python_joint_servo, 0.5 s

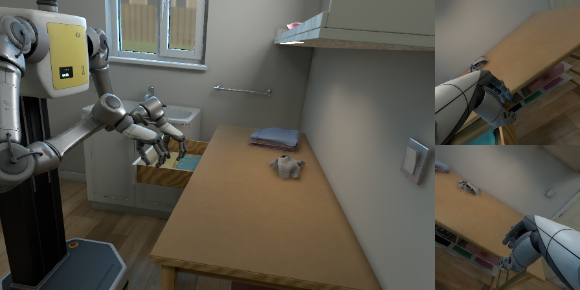R joints 21 39 -63 135 -9 -89 79, 476 -116 953, 17 10 -98, 98 -2 17, 28, tips 15 29 134, 25 73 136, 6 73 135, -12 73 131. L joints 2 17 -38 123 -10 -85 41, 477 144 873, 0 0 -100, -100 0 0, 28, tips 15 -28 134, 25 -73 136, 6 -73 136, -12 -73 131. Torso joints 834. Base. Camera 792 -1031 1363, -10 94 -33, 99 13 8
right.servo_j([0.360, 0.688, -1.101, 2.357, -0.159, -1.546, 1.374])
right.gripper.move(0.028)
right.move_thumb(0.015, 0.029, 0.134)
right.move_index(0.025, 0.073, 0.136)
right.move_middle(0.006, 0.073, 0.135)
right.move_ring(-0.012, 0.073, 0.131)
left.servo_j([0.028, 0.296, -0.663, 2.145, -0.175, -1.491, 0.717])
left.gripper.move(0.028)
left.move_thumb(0.015, -0.028, 0.134)
left.move_index(0.025, -0.073, 0.136)
left.move_middle(0.006, -0.073, 0.136)
left.move_ring(-0.012, -0.073, 0.131)
torso.move(0.834)
base.move(0.000, 0.000, 0.000)

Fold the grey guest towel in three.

right.servo_j([0.361, 0.690, -1.099, 2.354, -0.155, -1.542, 1.374])
right.move_thumb(0.014, 0.028, 0.134)
right.move_index(0.025, 0.072, 0.135)
left.servo_j([0.031, 0.295, -0.662, 2.141, -0.172, -1.490, 0.717])
left.move_middle(0.007, -0.073, 0.136)
base.move(0.086, -0.025, 0.001)
